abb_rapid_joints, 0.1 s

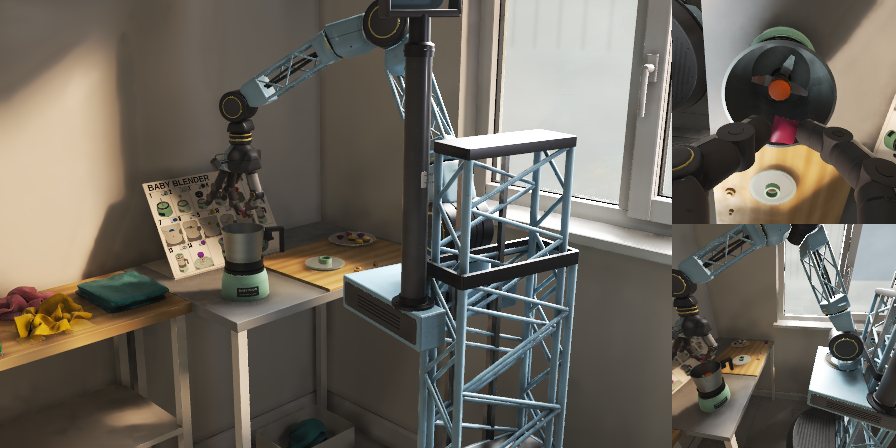R joints -1 23 34 103 -15 59 24, 608 284 247, 0 -1 -100, 96 28 0, 18, tips 0 -22 175, 30 116 165, 0 19 178, -30 119 162. Torso joints 441. Base. Camera -1301 1128 776, 83 -49 -27, -51 -86 0
MoveAbsJ [-0.5,22.5,34.1,103.3,-15.0,58.9,24.3], vmax, fine, tool0;
g_MoveTo 18.4;
Set_thumb [0.0,-22.3,175.3];
Set_index [30.3,115.8,164.5];
Set_middle [0.0,19.5,177.8];
Set_ring [-30.3,118.9,161.9];
Set_torso [441.3];
Set_base [0.0,0.0,0.0];

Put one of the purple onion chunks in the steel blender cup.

MoveAbsJ [-3.3,23.3,34.2,103.6,-15.2,58.1,27.3], vmax, fine, tool0;
g_MoveTo 16.5;
Set_thumb [0.0,-21.5,175.0];
Set_index [30.3,121.2,159.4];
Set_middle [0.0,18.1,177.4];
Set_ring [-30.3,118.8,162.0];
